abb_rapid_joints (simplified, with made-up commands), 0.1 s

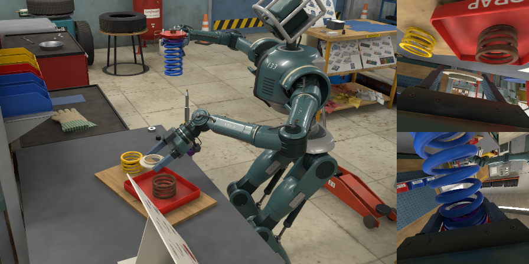R joints 88 84 -77 96 -7 61 103, 458 -298 1161, 31 95 -2, -95 31 -1, 85. L joints 71 62 -75 106 35 -60 64, 603 327 930, 79 11 -60, -14 99 0, 85. Torso joints 331. Base. Camera 680 1502 1602, -17 -88 -43, -98 18 2
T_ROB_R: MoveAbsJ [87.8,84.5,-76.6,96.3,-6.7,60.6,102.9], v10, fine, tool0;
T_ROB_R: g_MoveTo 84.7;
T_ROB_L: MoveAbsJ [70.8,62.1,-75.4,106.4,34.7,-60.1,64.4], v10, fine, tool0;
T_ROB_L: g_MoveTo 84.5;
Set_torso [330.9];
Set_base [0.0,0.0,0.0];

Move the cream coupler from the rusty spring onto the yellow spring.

T_ROB_R: MoveAbsJ [87.9,84.6,-76.4,96.6,-6.4,60.5,103.0], v80, fine, tool0;
T_ROB_R: g_MoveTo 71.1;
T_ROB_L: MoveAbsJ [71.9,51.6,-75.8,101.8,30.0,-68.0,69.5], v500, fine, tool0;
T_ROB_L: g_MoveTo 77.7;
Set_base [-0.1,-0.2,0.0];
